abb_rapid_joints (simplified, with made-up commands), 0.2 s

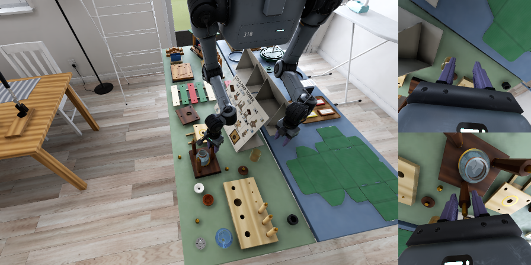R joints -18 -10 -4 104 75 -79 158, 268 -242 133, -1 1 -100, -79 -61 0, 34. L joints -11 -5 -9 106 -54 -99 -5, 326 104 192, 0 0 -100, 92 40 0, 42. Torso joints 787. Base. Camera 812 -385 974, -62 8 -78, 17 98 -3
T_ROB_R: MoveAbsJ [-17.9,-10.2,-4.4,104.3,75.5,-79.0,158.1], v10, fine, tool0;
T_ROB_R: g_MoveTo 34.0;
T_ROB_L: MoveAbsJ [-11.2,-5.4,-8.8,105.7,-53.6,-98.7,-5.4], v10, fine, tool0;
T_ROB_L: g_MoveTo 42.2;
Set_torso [787.2];
Set_base [0.0,0.0,0.0];

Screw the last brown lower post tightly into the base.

T_ROB_R: MoveAbsJ [-19.0,-8.3,-5.8,105.0,71.6,-80.0,152.9], v40, fine, tool0;
Set_base [0.0,-0.1,0.0];
